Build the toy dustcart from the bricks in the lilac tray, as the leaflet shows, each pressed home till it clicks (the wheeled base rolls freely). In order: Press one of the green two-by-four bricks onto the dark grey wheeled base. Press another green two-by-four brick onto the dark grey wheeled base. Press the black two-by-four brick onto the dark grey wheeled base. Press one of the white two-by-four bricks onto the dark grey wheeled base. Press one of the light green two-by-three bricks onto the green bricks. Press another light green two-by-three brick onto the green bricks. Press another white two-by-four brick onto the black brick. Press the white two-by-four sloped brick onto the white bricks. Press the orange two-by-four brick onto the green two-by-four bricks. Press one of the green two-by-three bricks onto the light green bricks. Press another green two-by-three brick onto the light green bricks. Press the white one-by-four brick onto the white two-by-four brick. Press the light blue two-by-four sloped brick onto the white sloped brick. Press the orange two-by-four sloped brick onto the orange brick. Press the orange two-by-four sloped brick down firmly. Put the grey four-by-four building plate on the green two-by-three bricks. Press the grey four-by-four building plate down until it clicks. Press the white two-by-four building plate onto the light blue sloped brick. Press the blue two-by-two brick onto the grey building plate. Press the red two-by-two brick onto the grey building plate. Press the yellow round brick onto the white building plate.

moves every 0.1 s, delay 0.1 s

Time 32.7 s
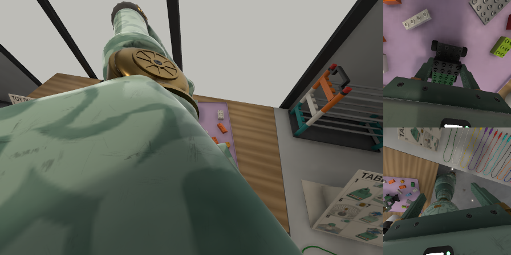C555 R593543228500600500530500405110e585497156 L491657373500600499400500499063e457539364 E573555

L500504500
hold
L499501500
L499504500
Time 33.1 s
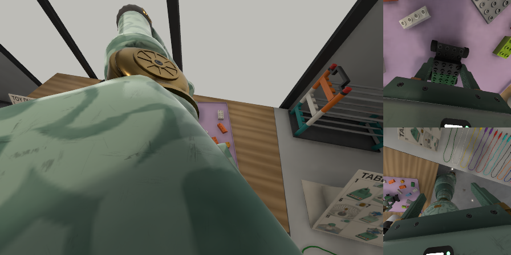C555 R593543228500600500530500405110e585497156 L491659373500600500400500499063e459540365 E573555

L500506499
L500509499
L500511500
L500511500
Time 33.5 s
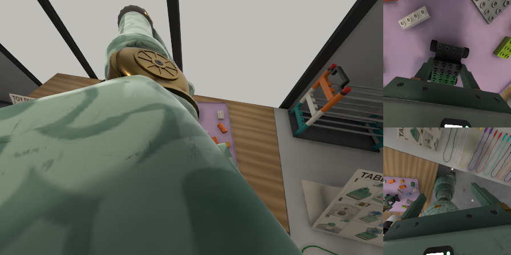C555 R593543228500600500530500405110e585498157 L491660373500600500400500498063e460541366 E573555

hold
L500506500
L500502501
L500501501
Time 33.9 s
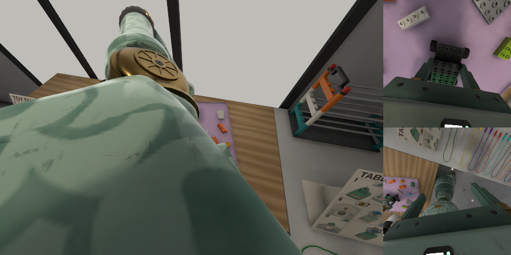C555 R593543228500600500530500405110e585498157 L491660373500600500400500498063e461541366 E573555

hold
hold
L500500499
hold
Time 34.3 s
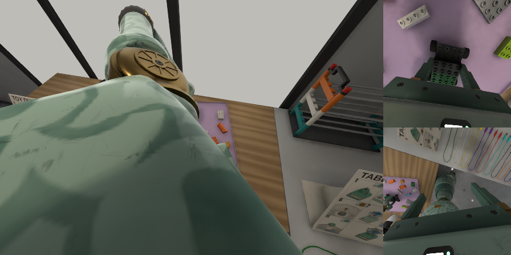C555 R593543228500600500530500405110e585497157 L491660373500600500400500498063e460540365 E573555

hold
hold
hold
hold
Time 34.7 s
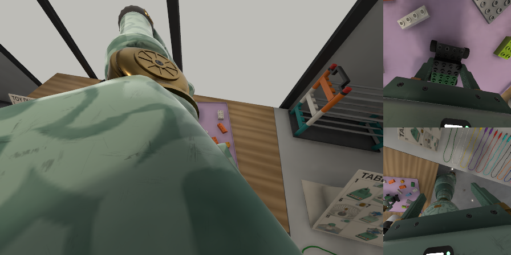C555 R593543228500600500530500405110e585497156 L491660373500600500400500499063e460540365 E573555

L500500500500500500513
L500499500
L500497500
L500494499
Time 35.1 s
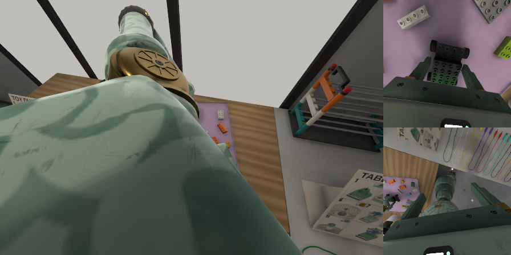C555 R593543228500600500530500405110e585497156 L491660373500600500400500499076e460540365 E573555

L500486499
L502478501500501500500
L514476505500511500500
L528480509500522500500
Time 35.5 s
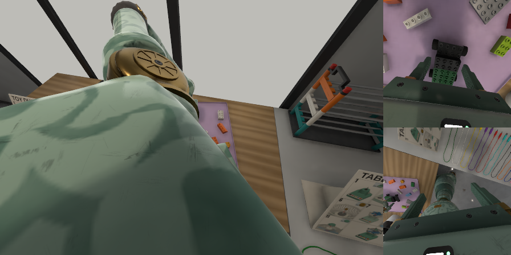C555 R593543228500600500530500405110e585497156 L492654373500600500400500499076e456537364 E573555

L537490512500530500500
L539499513500534501500
L538503513500536500500
L535504512500537500500
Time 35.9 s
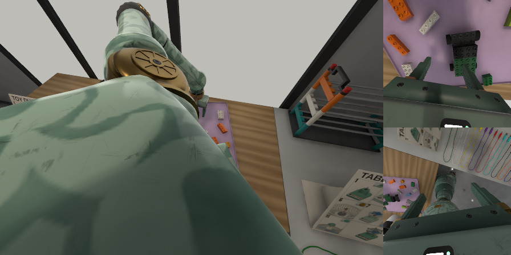C555 R593543228500600500530500405110e585497156 L506649378500600500408500540076e461539366 E573555

L534504511500537500500
L534505511500537500500
L534506512501536500500e532511502
L536507512501537500500
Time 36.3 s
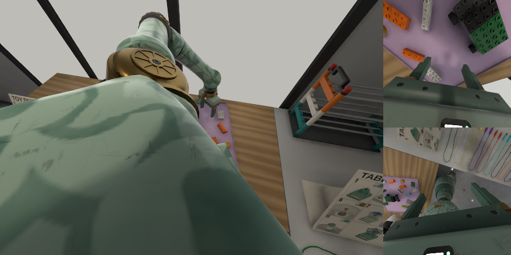C555 R593543228500600500530500405110e585497156 L521651384500600499443501582076e474545368 E573555

L539510513501537499500
L539515513500535499500
L529517509501525500500
L515518505501514500500
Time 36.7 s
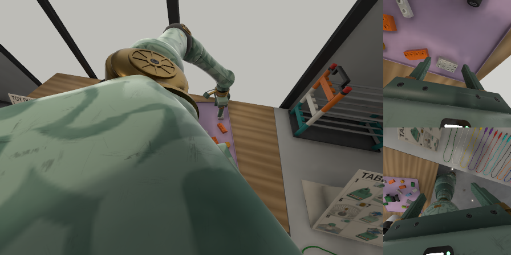C555 R592543228500600500530500405110e585497156 L537656389500600499493501600076e490552367 E573555

L505512502501506499500
L501506501
hold
hold
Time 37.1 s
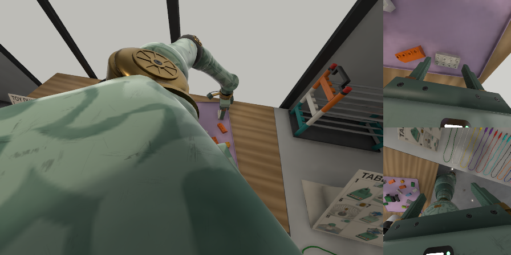C555 R592543228500600500530500405110e585497156 L541662391500600500507500600076e496557364 E573555

hold
L500504500
L500509500
L500513499
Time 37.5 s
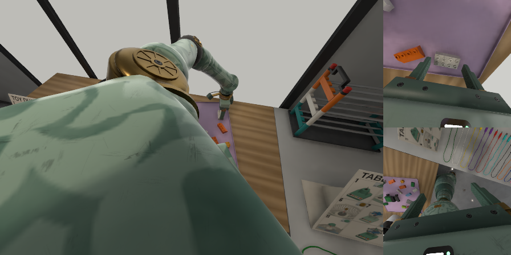C555 R592543228500600500530500405110e585497156 L541663391500600500507500600076e496558364 E573555

L500512499
L500509499
L500505500
L500502500
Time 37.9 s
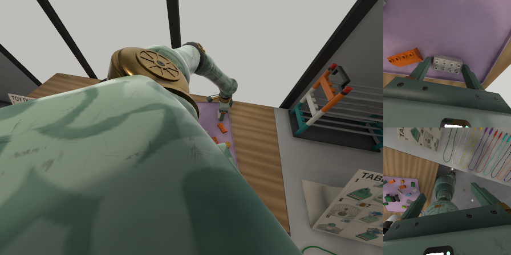C555 R592543228500600500530500405110e585497156 L541668391500600500506500600076e499562362 E573555

hold
hold
L499500500500500501476
hold
